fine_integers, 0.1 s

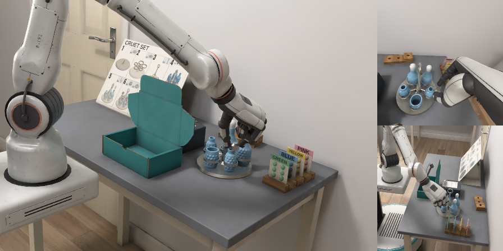R 503 -319 916, 18 26 -95, 83 -55 0, 11, tips 22 44 177, 22 88 178, 9 63 91, -14 60 82, -31 58 74. Base. Camera -476 -986 1388, 71 62 -35, 68 -73 8
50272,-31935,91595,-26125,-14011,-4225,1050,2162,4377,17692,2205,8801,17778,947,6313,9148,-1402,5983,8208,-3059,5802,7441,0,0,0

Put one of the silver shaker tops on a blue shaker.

50522,-31425,91440,-26129,-14008,-4232,0,2251,5047,17550,2289,8162,17606,939,6349,9132,-1419,5988,8193,-3003,5801,7458,13,3,-1
